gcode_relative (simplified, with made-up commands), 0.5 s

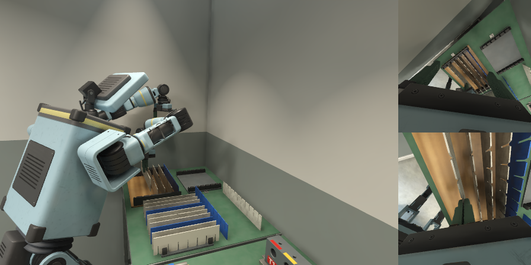R 390 -7 104, -3 -5 -100, 85 -53 0, 1. L 617 87 340, -1 0 -100, 12 -99 0, 110. Base. Camera -407 -979 580, 78 59 -20, 61 -79 3

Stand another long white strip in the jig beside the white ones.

T1 G91 G1 X1.7 Y3.8 Z-22.6 A1.4 B-0.8 C-0.1 S0.0
